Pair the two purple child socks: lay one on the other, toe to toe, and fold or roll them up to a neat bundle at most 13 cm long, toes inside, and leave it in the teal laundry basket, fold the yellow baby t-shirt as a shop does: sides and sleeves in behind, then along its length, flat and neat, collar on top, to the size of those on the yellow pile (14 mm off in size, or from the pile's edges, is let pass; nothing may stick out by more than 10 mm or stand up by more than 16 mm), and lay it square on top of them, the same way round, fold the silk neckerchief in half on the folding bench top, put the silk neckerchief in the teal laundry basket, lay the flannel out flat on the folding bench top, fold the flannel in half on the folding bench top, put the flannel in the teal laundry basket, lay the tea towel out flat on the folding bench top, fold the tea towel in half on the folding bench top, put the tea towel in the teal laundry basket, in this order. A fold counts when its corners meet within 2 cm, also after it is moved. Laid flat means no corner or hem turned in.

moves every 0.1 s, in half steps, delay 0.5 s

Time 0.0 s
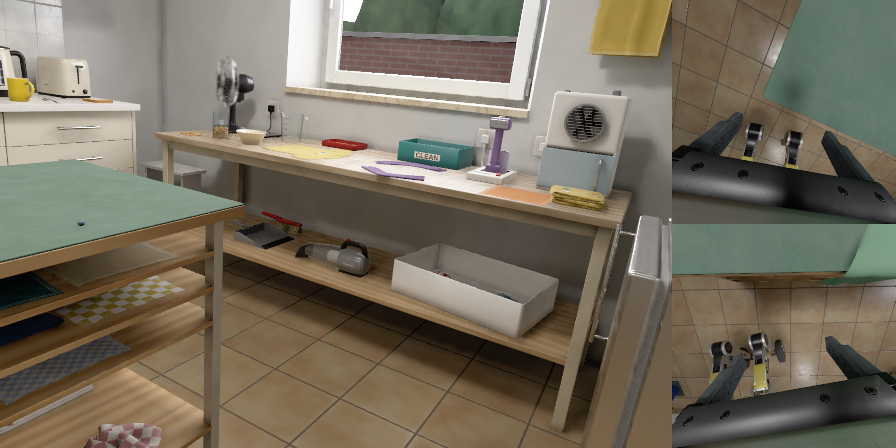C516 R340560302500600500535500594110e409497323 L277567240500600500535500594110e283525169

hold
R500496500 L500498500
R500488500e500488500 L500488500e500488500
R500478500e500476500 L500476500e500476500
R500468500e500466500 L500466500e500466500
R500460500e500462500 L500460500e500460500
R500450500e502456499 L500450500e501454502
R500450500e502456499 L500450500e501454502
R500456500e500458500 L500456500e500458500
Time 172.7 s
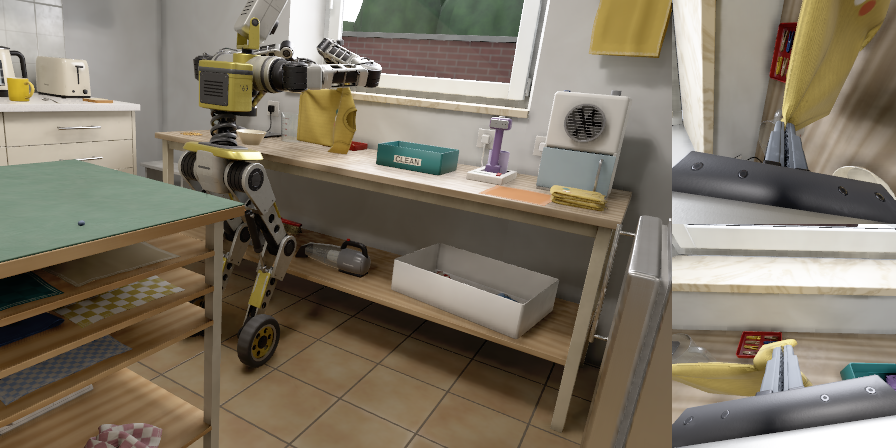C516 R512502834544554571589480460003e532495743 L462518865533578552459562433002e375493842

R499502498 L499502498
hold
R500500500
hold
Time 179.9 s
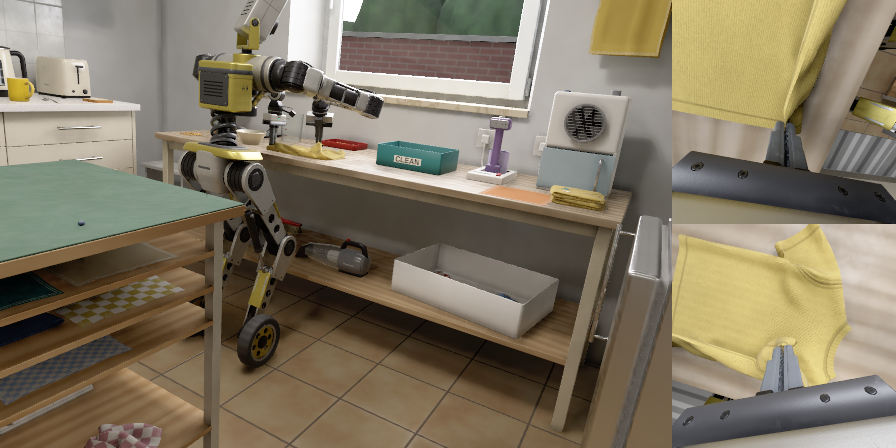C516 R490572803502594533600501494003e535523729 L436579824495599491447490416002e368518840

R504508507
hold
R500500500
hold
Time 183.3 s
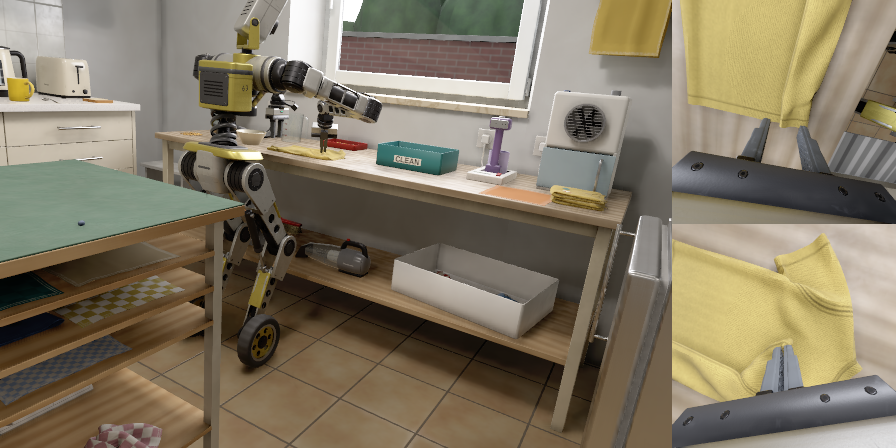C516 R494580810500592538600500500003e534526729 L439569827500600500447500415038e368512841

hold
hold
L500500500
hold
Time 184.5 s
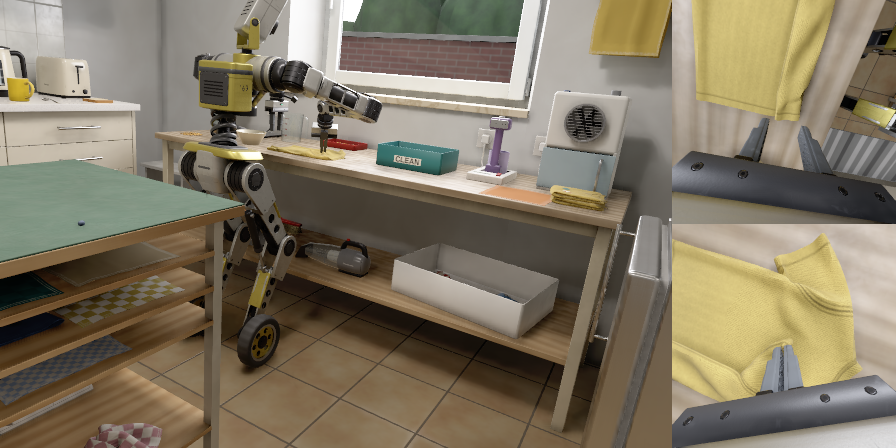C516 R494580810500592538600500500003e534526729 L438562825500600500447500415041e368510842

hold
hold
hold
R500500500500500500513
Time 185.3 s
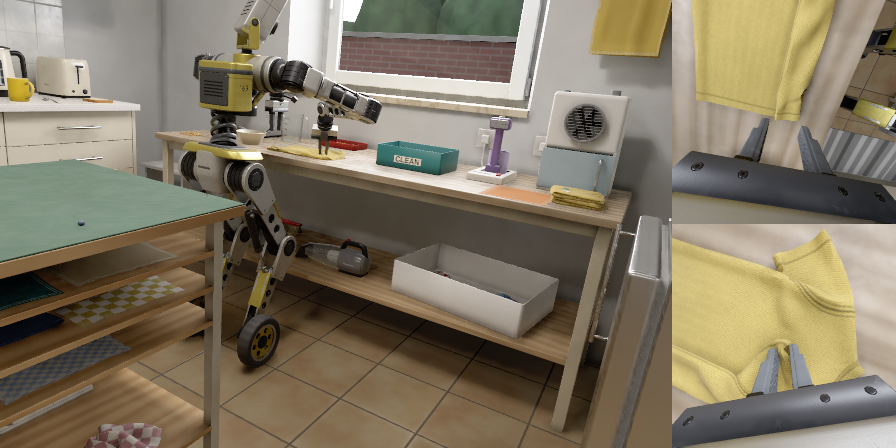C516 R494582810500592538600500500017e534527729 L438562825500600500447500415041e368510842

R500496503498500501500 L503498503
R500490506497500500504 L505496506
R500484506 L508492509
R501476504496500498500 L512490514
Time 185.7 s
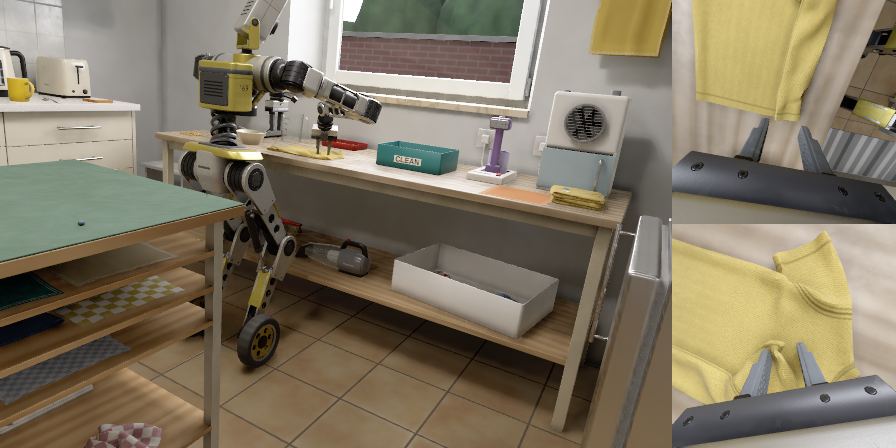C516 R494582811500592538600500500036e534527730 L438562825500600500447500415041e368510842

R501472504494500500500 L516488518
R502470506494502500500 L518486521
R505468506494502500500 L519482523
R508464506493500498500 L522480526
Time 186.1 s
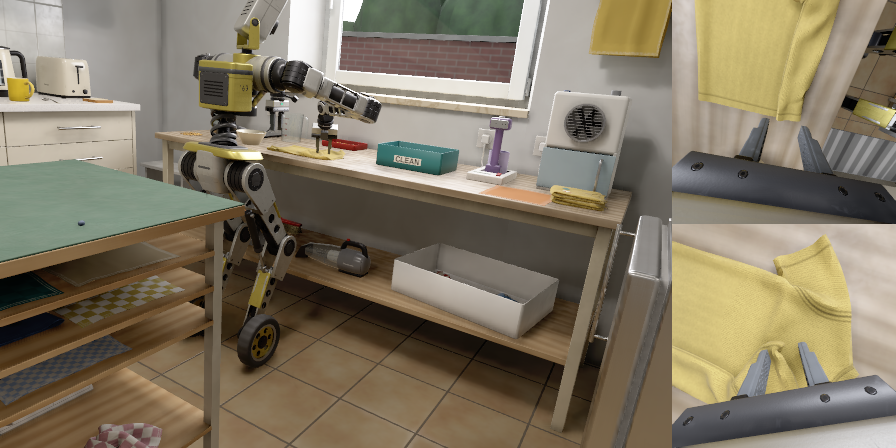C516 R494580812500593537600500500040e533526731 L439562826500600500447500415041e369510842

R511458507492500499500 L523480527
R514452507492500499500 L523480530
R518446506492500499500 L523480530
R518444506492500499500 L525480529
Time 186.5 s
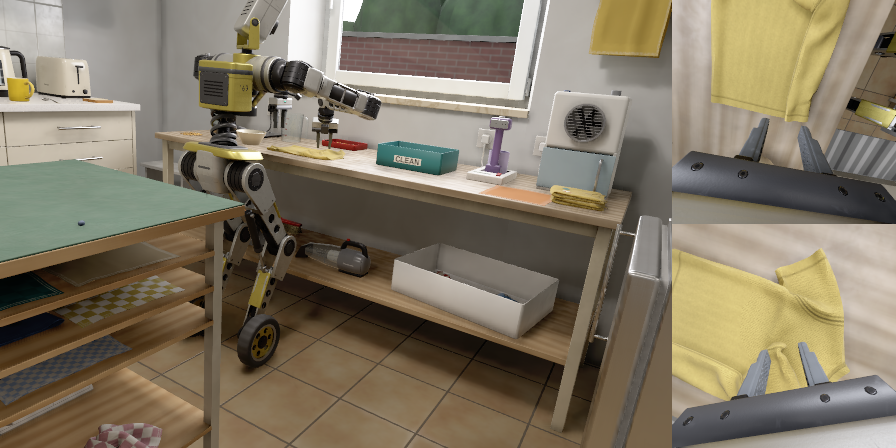C516 R494573813501595533600499499040e533523734 L444558831500600500447500415041e372508842

R520444504490500501500 L523480527
R520444504490500501500 L523482527
R520446504492500499500e499462514 L521484524
R520450504492500499500 L518484521
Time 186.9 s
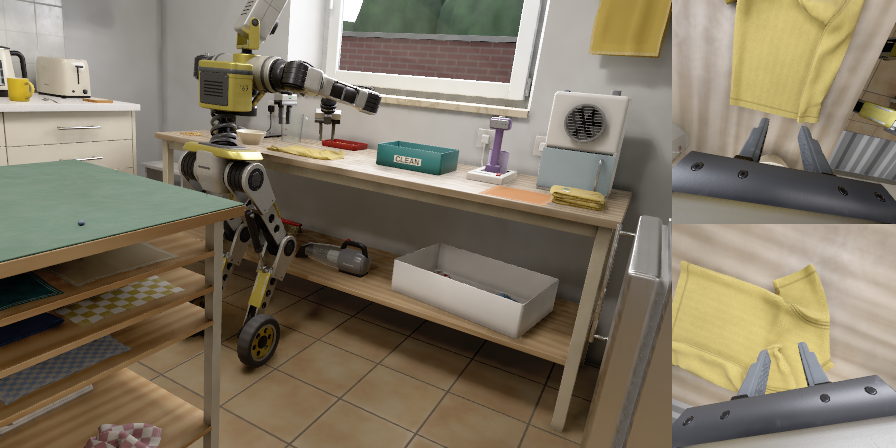C516 R497563814501596528600499500040e533517737 L448554837500600499447500415041e376506842

R517456504492500499500 L516486518
R514464504494500500500 L514488517
R510474502497500500500 L510492512
R506484500497500500500 L505496506
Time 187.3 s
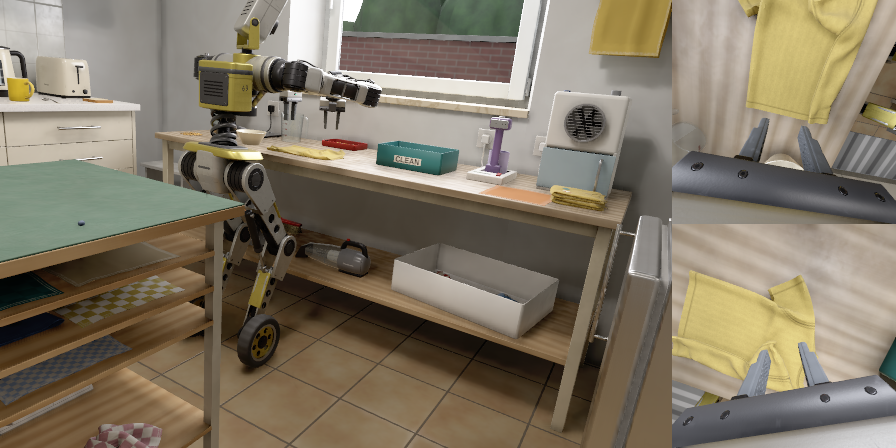C516 R502550815501598520600499500040e533510740 L454550843500600499447500415041e381504842

R504492502
R501498502 L500500503
hold
L500500500
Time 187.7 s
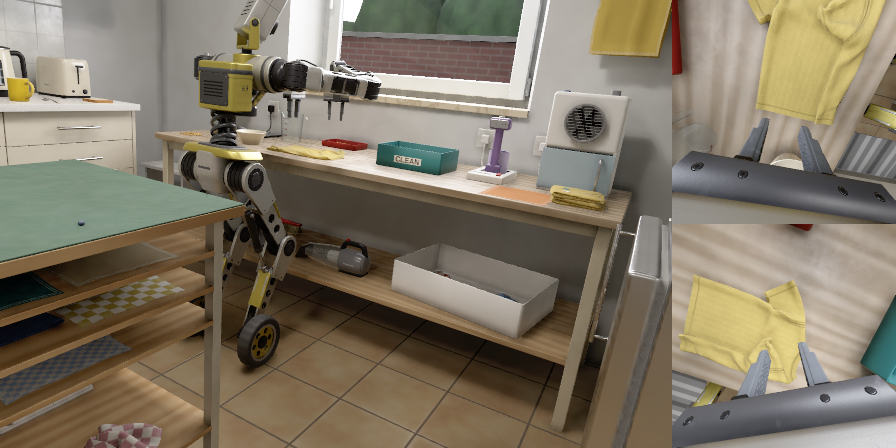C516 R504543816501599516600499500040e533506743 L456547846500600500447500415041e385503841

hold
hold
hold
L499500498
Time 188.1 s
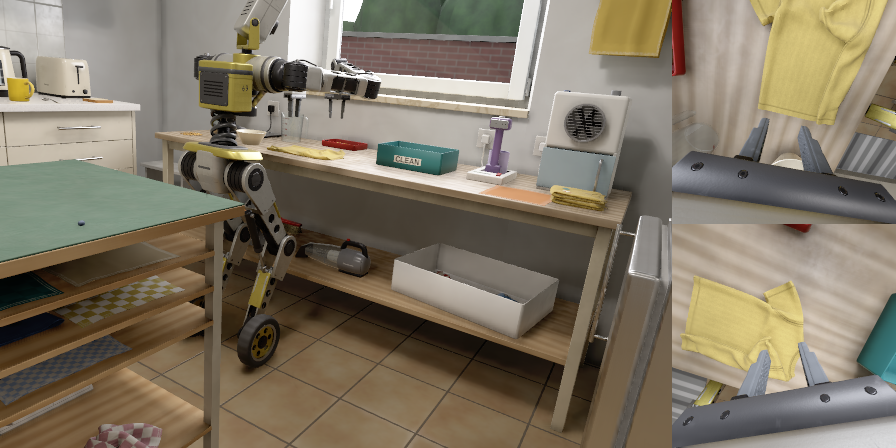C516 R505542816502599516600498500040e532505743 L456547846500600500447500415041e385503841

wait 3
R500504506499488498500 L501504504
R499508511497476497500 L502506506500500500497
R500512516498470494500 L502510509
R501514517496466493500 L503510510
R499514517496464493500 L502510512e503496500
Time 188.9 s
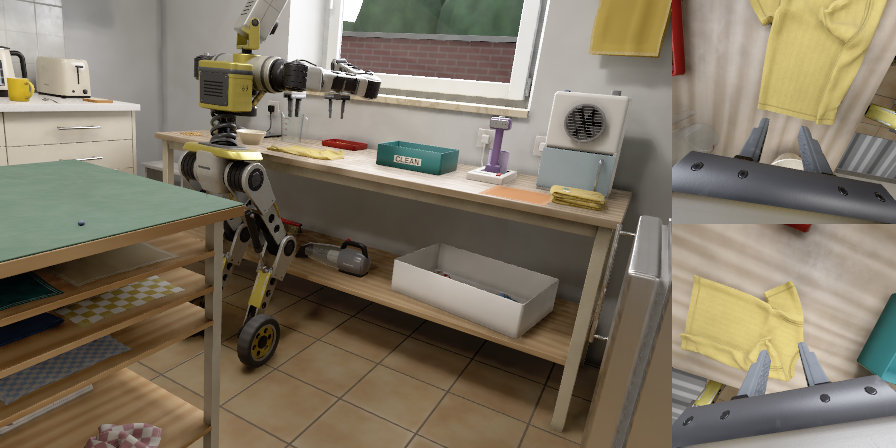C516 R505542816502599516600498500040e532505743 L456547846500600500447500415041e385503841

R499514517498464494500 L502512512
R500514518498464494500 L502510512
R500516518498464494500 L503512510
R499516517496464495500 L503514510
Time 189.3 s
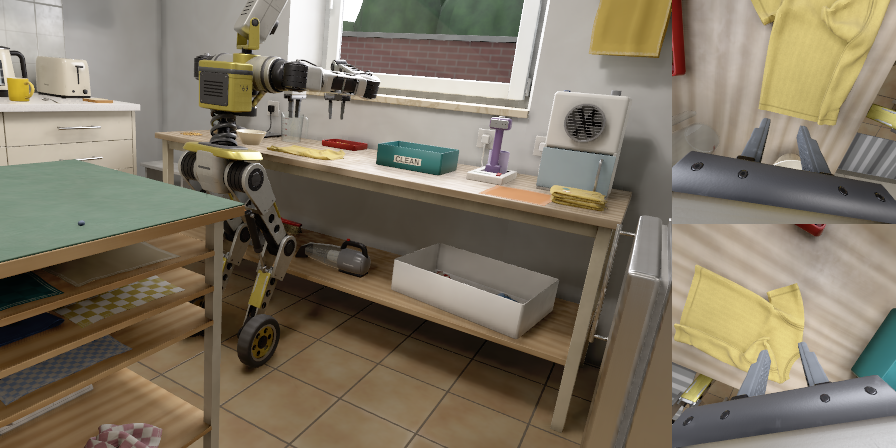C516 R505545819502599514598495521040e531506746 L457549848500600500447500415038e385504841

R499516517496464495500 L503514510
R501516517498464494500 L502512512
R501516517496464493500 L501512510500500500497
R500518518495464494500 L502512509
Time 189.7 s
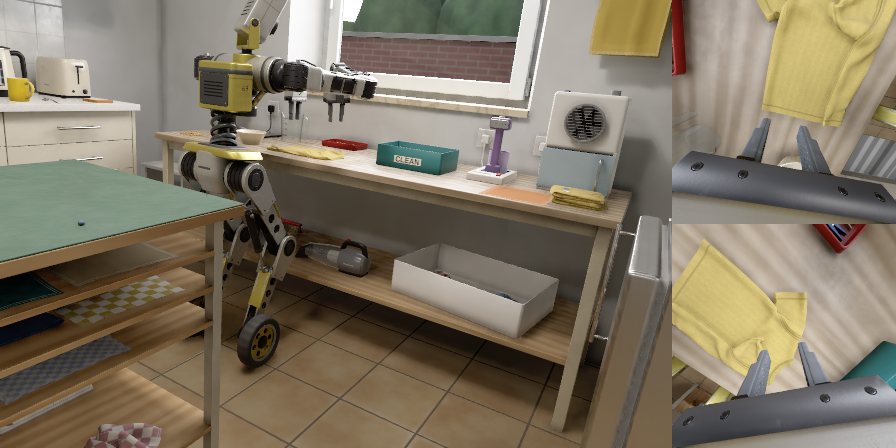C516 R505547822503599512590492544040e528506749 L457551850500600500447500415038e386504841

R497518518496464495500 L503514510
R500518516496464495500e487496516 L502514512
R501518517496464495500 L502514512
R500516518496464495500 L502516512
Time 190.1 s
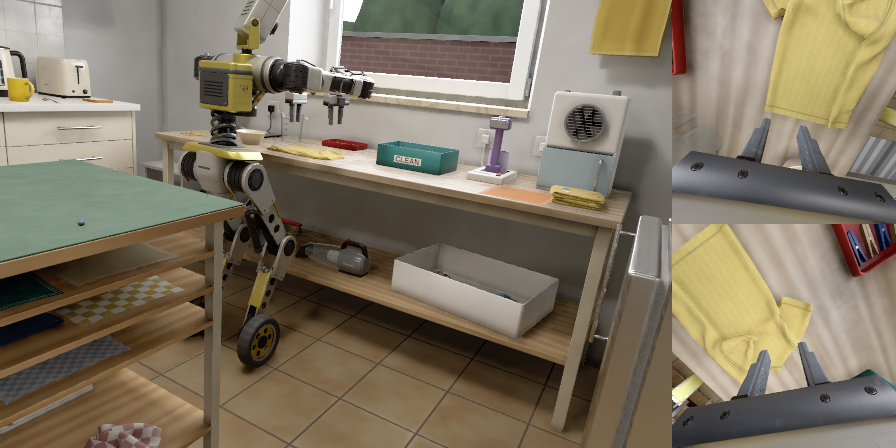C516 R505551826504599510572490569040e526507753 L458554853500600500447500415035e386505841

R500520518496464495500 L502516509
R501520517496464495500 L502516509
R501520517495464497497 L503516510500500500497
R500522518495464497500 L503518510
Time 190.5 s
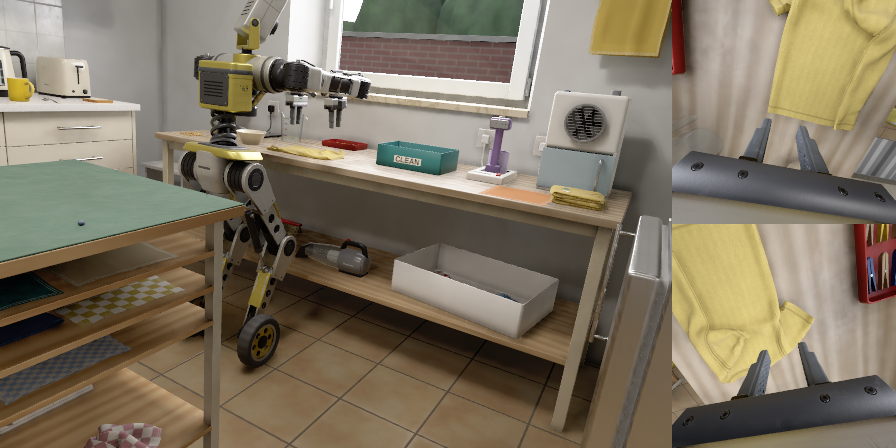C516 R505555829505600508553490584040e523507757 L458557855500600499447500415035e387506841

R500522518496464495500 L502520509
R501524517497464497500 L502522509
R501524517496466498500 L501522510
R502526514495470497500 L501522507
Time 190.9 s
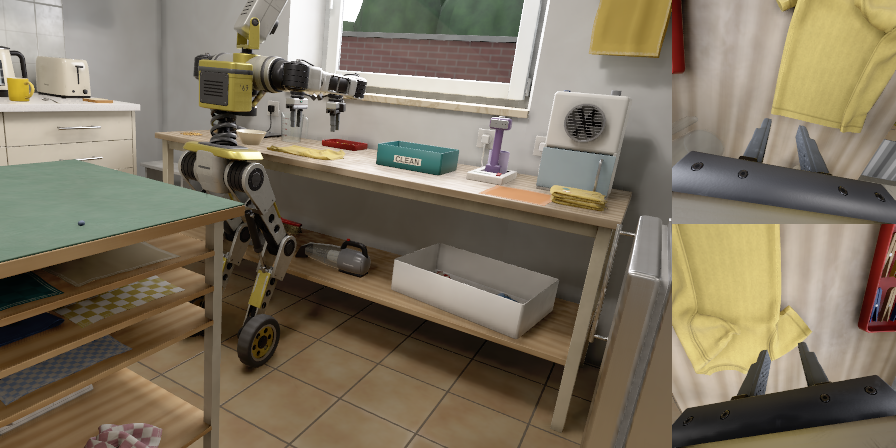C516 R505559833506600506528492596040e519508761 L458560857500600500447500415035e388508840

R502524514496474495500 L500522506500500500497
R503524510497480497500 L501520504
R504524507499486498500 L501520502
R505524506499490498500 L500522500
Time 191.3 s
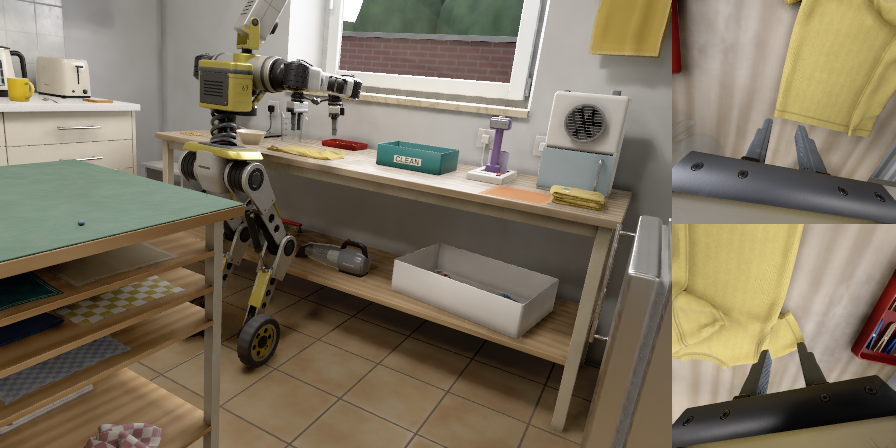C516 R505565838507600504498496600037e514510764 L459565859500600499447500415032e389510840

R504524507499490498500 L500524500
R502526506499492498500 L500526500
R504526505499494498500 L500528500
R501526504500494500500 L500528500498500501497
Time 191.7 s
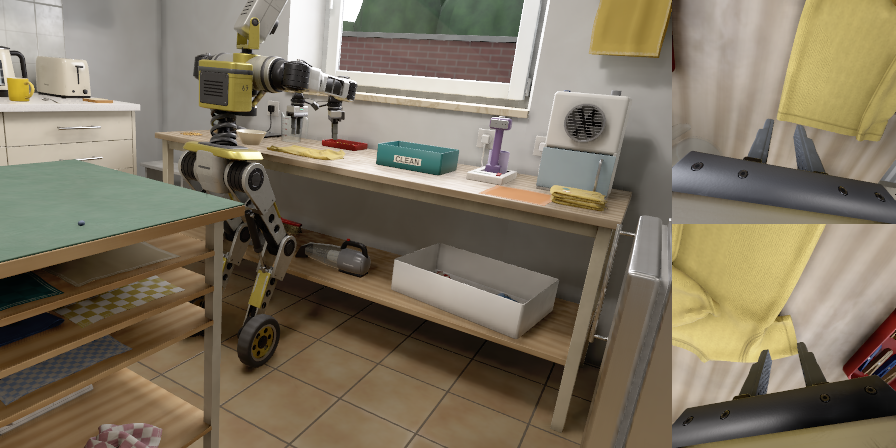C516 R506569840508600503484499599037e511512767 L459569860500600499447500415029e390512840

R501524504500494500497 L500526500
R503522503499496498500 L500522500
R503520503499496498500 L500522500
R500518503 L500518500
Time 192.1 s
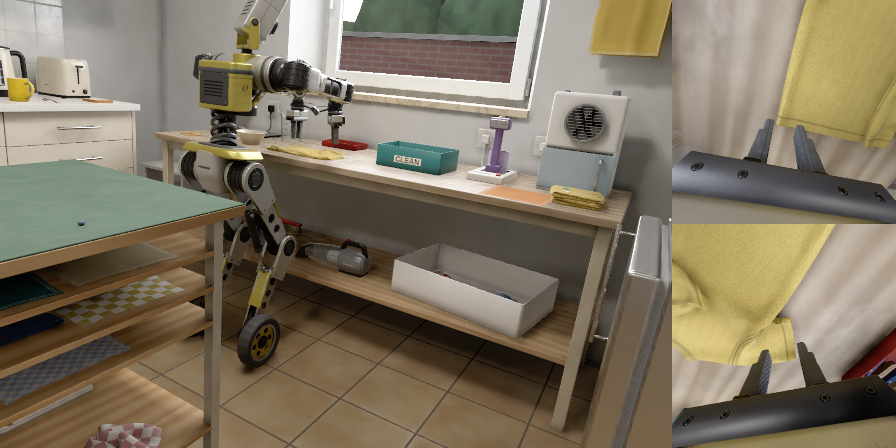C516 R506575841509600502477500597037e508514768 L459575860500600499447500415029e390515839

R501514502 L500514500
R501510502 L500510500
R500510500 L500510500498500501500
R500508500 L500508500
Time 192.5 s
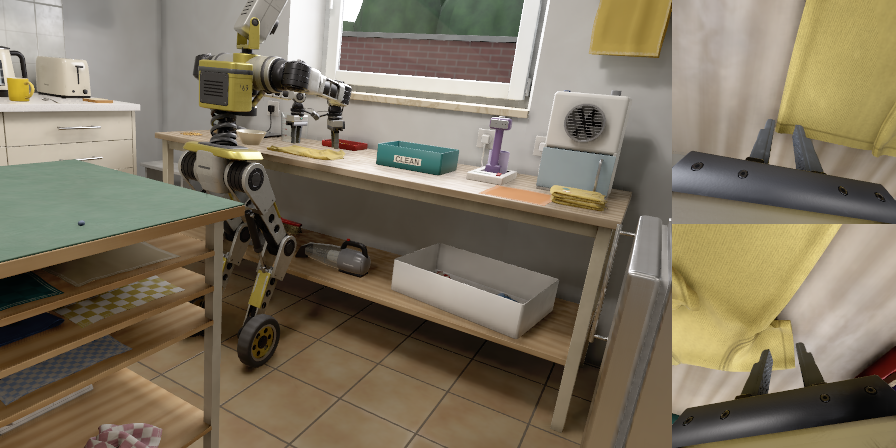C516 R507580842509600502473501596034e505516770 L459580860499600499447499415026e391517838

R500508500 L502506499
L500504500
R500504500 L500504500
hold
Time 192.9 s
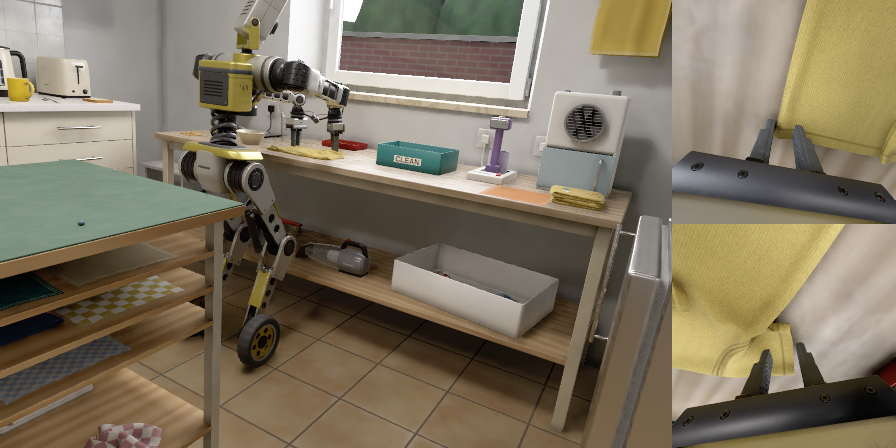C516 R507583842509600502473501596034e504518770 L459583860499600499447499415026e392519838

hold
R500504500500500500495 L500504500500500500495
hold
hold
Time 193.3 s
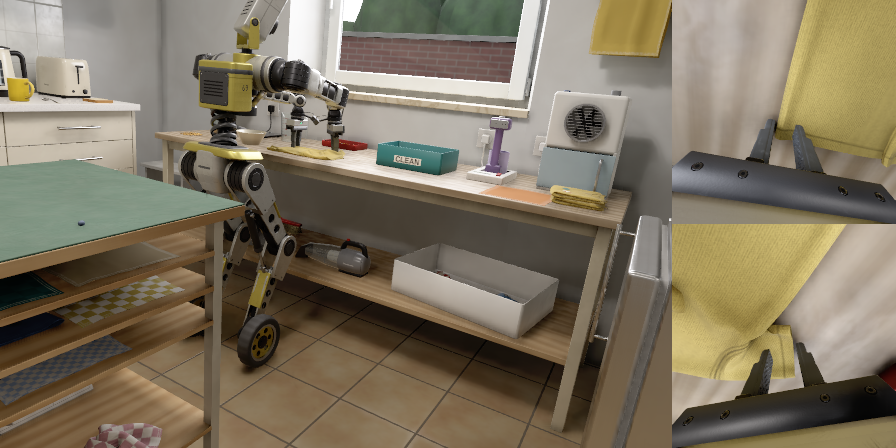C516 R507584842510600502473501596034e504518770 L459584860499600498447498415026e392519838

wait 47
R498504501501500502492 L500504500500500500495
hold
hold
hold
R500504500500500500495 L498504501500500500495
hold
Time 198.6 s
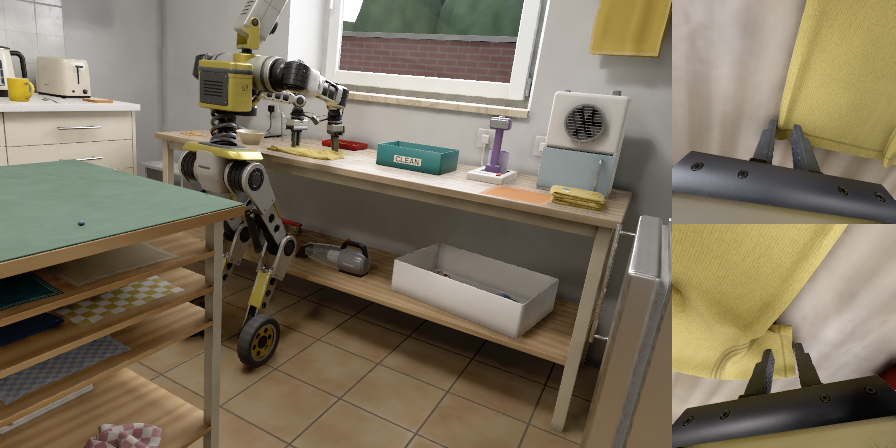C516 R507584842510600502473501596029e504518770 L459584860499600498447498415021e392519838

R500504500500500500494 L498504501500500500497
hold
R501504502500500500497 L500504500500500500497
hold
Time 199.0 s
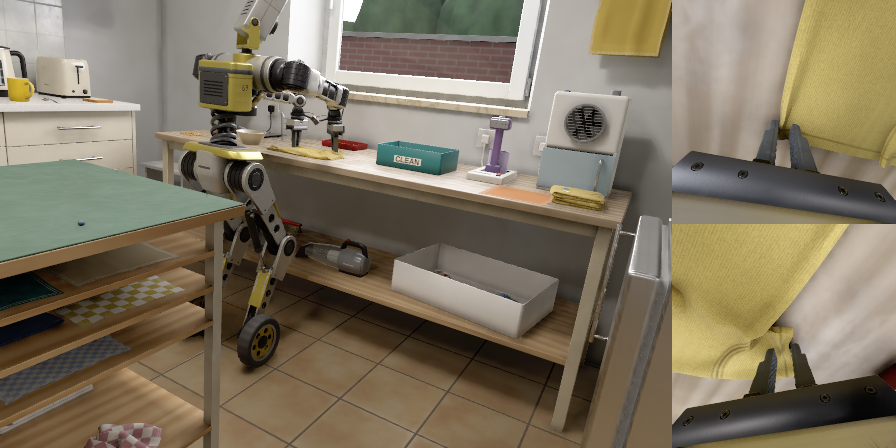C516 R507584842509600502472501596017e504518770 L459584860499600498447498415012e392519838

L500506500500500500503
R500504500500500500495 L500504500500500500495
hold
hold
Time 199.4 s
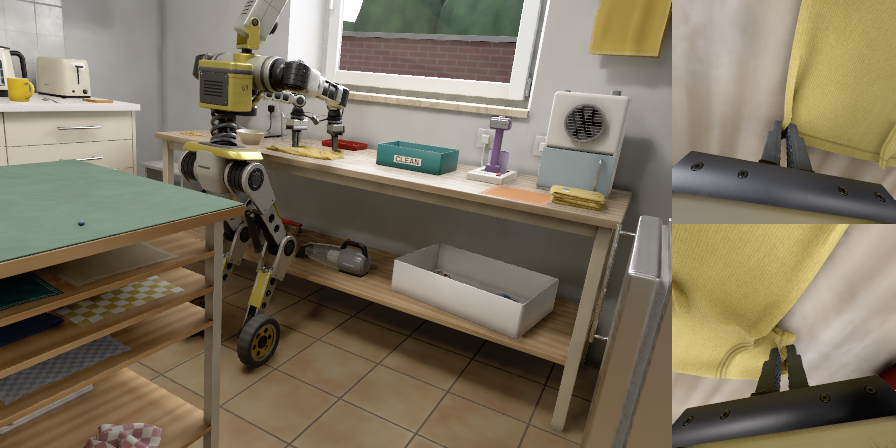C516 R507584842509600502472501596006e504518770 L459584860499600498447498416003e392519838

hold
hold
hold
hold
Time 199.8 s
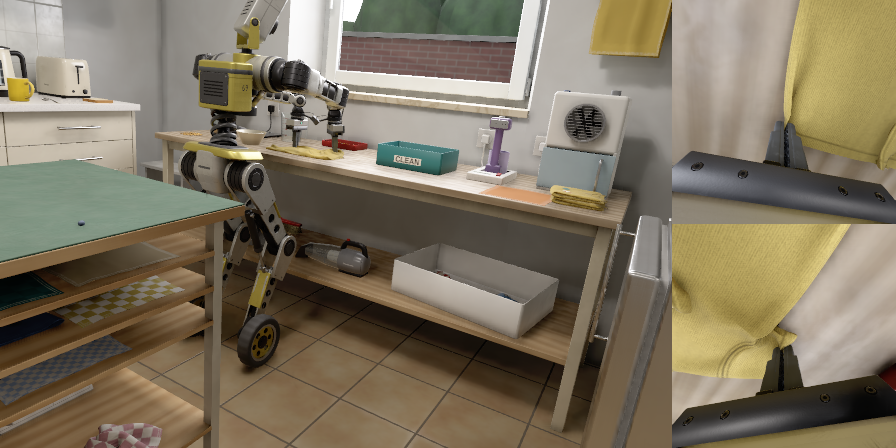C516 R507584842510600502472501596003e504518770 L459584860499600498447498416003e392519838

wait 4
R500500500501502502500
R500494500501504502500 L499500498
R499488498501504502500 L496496495
R500482497501506502500 L495492494502500499500
R500478494503508503500e519484492 L495490494e487490506
R500476494503508503500 L495490494502500499500e490488506
R500476494503508503500 L495490494
R498478494503508503500 L496488493502500499500
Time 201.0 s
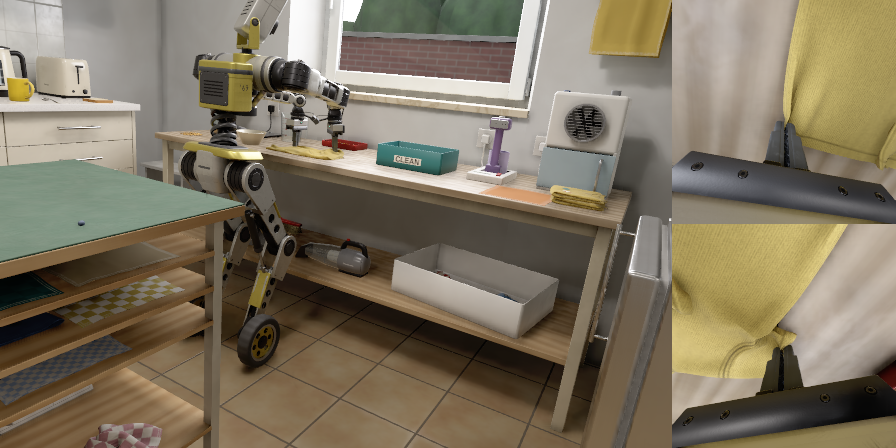C516 R507583842509600502474500597003e505518769 L459584859499600498446498416003e392519838

R496476493503510503500 L496488493
R495474491503510503500 L495488494502500499500
R492470488503510503500 L495488491502500499500
R491470484503510503500 L495488491504500499500
